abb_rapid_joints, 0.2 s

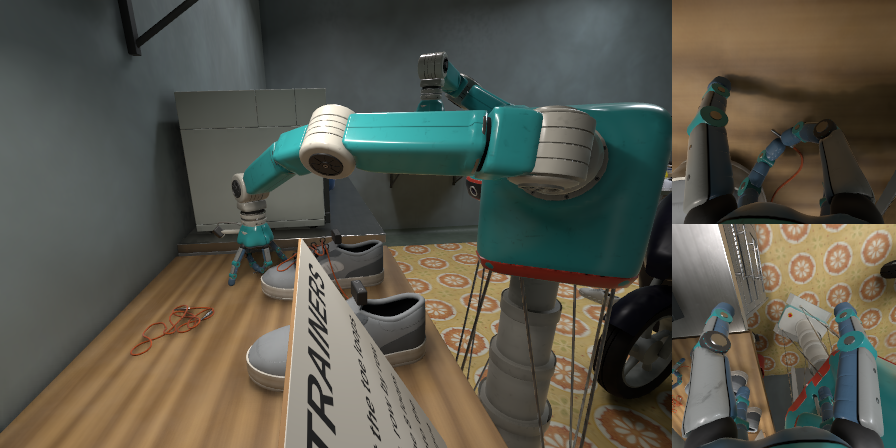R joints 104 70 -62 127 123 -98 -76, 302 -201 284, 1 0 -100, -94 34 -1, 126, tips 0 -73 123, 73 0 123, 0 72 123, -72 0 123. L joints 93 31 -118 45 -53 65 7, 614 243 8, 0 1 -100, 96 -27 0, 0, tips 0 6 112, 75 0 122, 0 -8 113, -84 0 118. Torso joints 457. Base. Camera 100 817 364, 43 -85 -30, -89 -45 -3
T_ROB_R: MoveAbsJ [104.0,70.1,-61.6,126.8,123.3,-97.7,-76.1], vmax, fine, tool0;
T_ROB_R: g_MoveTo 126.1;
T_ROB_R: Set_thumb [0.0,-72.5,123.4];
T_ROB_R: Set_index [73.0,0.0,123.4];
T_ROB_R: Set_middle [0.0,72.4,123.0];
T_ROB_R: Set_ring [-72.4,0.0,123.4];
T_ROB_L: MoveAbsJ [93.4,30.7,-118.1,45.5,-52.6,65.1,6.8], vmax, fine, tool0;
T_ROB_L: g_MoveTo 0.0;
T_ROB_L: Set_thumb [0.0,5.8,112.1];
T_ROB_L: Set_index [75.3,0.0,122.1];
T_ROB_L: Set_middle [0.0,-7.7,112.6];
T_ROB_L: Set_ring [-84.2,0.0,118.0];
Set_torso [457.5];
Set_base [0.0,0.0,0.0];

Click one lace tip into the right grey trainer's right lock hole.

T_ROB_R: Set_thumb [0.0,-72.4,123.5];
T_ROB_R: Set_index [73.0,0.0,123.6];
T_ROB_R: Set_middle [0.0,73.1,123.0];
T_ROB_R: Set_ring [-72.4,0.0,123.5];
T_ROB_L: MoveAbsJ [93.2,30.5,-118.0,45.2,-52.6,65.1,6.7], vmax, fine, tool0;
T_ROB_L: g_MoveTo 5.5;
T_ROB_L: Set_thumb [0.0,8.8,112.0];
T_ROB_L: Set_index [74.7,0.0,122.1];
T_ROB_L: Set_middle [0.0,-11.2,112.6];
T_ROB_L: Set_ring [-83.7,0.0,118.2];
